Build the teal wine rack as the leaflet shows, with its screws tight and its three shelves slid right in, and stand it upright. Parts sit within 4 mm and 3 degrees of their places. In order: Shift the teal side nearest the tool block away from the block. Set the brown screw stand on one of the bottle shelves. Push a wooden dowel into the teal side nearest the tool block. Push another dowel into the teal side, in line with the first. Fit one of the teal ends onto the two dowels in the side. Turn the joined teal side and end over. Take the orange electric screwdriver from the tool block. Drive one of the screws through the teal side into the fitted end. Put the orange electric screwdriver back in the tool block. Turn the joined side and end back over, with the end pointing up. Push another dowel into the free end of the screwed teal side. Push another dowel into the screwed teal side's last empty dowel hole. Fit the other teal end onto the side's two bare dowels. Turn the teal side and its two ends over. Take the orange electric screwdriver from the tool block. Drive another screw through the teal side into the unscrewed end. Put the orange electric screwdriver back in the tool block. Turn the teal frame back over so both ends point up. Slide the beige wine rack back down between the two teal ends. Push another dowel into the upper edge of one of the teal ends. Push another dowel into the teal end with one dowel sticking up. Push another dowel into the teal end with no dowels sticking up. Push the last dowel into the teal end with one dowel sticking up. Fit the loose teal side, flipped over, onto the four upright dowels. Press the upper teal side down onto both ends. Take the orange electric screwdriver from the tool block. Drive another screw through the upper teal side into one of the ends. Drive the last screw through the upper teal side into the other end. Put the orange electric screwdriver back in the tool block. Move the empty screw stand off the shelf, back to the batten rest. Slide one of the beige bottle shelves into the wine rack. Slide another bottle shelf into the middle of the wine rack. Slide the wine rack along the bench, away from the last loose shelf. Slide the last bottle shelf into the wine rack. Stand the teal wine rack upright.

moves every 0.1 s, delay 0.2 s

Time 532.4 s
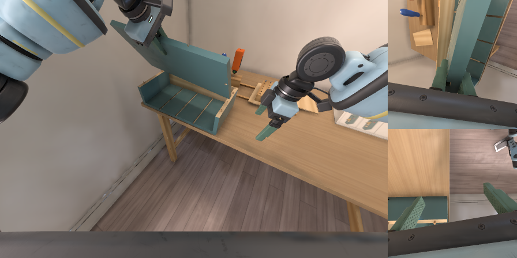C550 R556582320483598505471500404109e625544270 L478539368526586544444550434018e419523292 E500550

L498489498497524514500
L498493499500525512500
L498494500503526510500
L499494500505528508500
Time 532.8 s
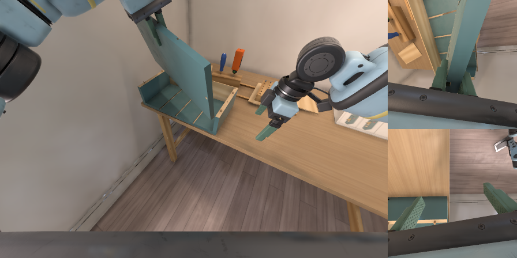C550 R556582320483598505471500404109e625544270 L477535366516595527414527456018e432516293 E500550

L500495500505529507500
L500496500506528507500e497496499
L500496500506528508500
L499495500506528508500
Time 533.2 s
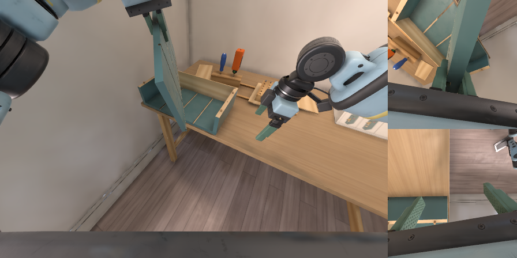C550 R556582320483598505471500404109e625544270 L477535366515596525401515500018e433515292 E500550

L500495499505529507500
L500495499505529507500
L500495499505528507500
L500495499506528507500
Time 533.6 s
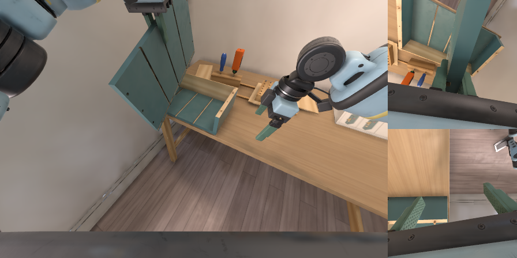C550 R556581320483598505471500404109e625544270 L477535367515596525411502545018e433515292 E500550

L500496499506528507500
L500496500506528508500
L500496500505529508500e501495498
L501495500506529508500
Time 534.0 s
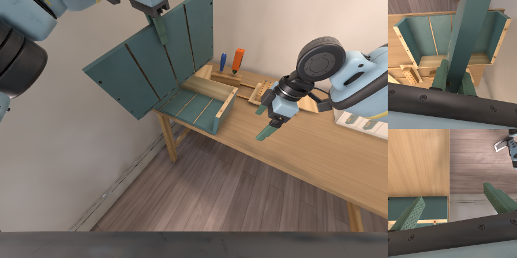C550 R556581320483598505471500404109e625544270 L477535367515595526440488579018e433515292 E500550

L500495500507528507500
L500495500509527506500
L500497501511527505500
L501499502515525504500
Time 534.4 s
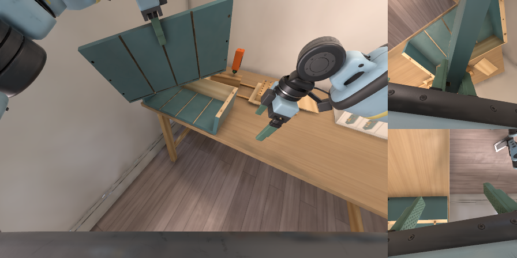C550 R556581320483598505471500404109e625544270 L477535367515595526477477595018e433515292 E500550

L502503503518523503500
L503508506522520500500
L504514508525517497500
L504521510527512494500
